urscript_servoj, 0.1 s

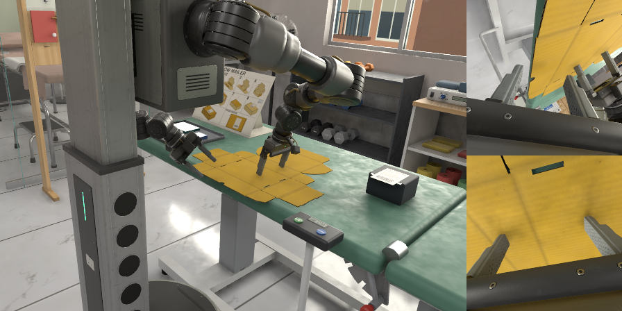R joints 69 17 -102 86 -56 -13 65, 484 -58 20, 0 26 -97, -100 1 0, 110. L joints 3 38 -80 128 27 -47 -45, 278 58 39, 50 -56 -66, 78 -3 62, 60. Torso joints 726. Base. Camera -526 -882 564, 66 66 -36, 72 -69 5
servoj([1.2111, 0.2924, -1.7791, 1.5074, -0.9834, -0.2201, 1.1413]) # right
rq_move(0) # right
servoj([0.0586, 0.6595, -1.3979, 2.2371, 0.4686, -0.8207, -0.7874]) # left
rq_move(116) # left
set_torso([0.726])
set_base([0.000, 0.000, 0.0000])

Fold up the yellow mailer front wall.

servoj([1.2016, 0.2914, -1.7821, 1.4983, -0.9733, -0.2246, 1.1305]) # right
servoj([0.0362, 0.6306, -1.3969, 2.1175, 0.4857, -0.6675, -0.8072]) # left
set_base([0.000, 0.000, 0.0002])
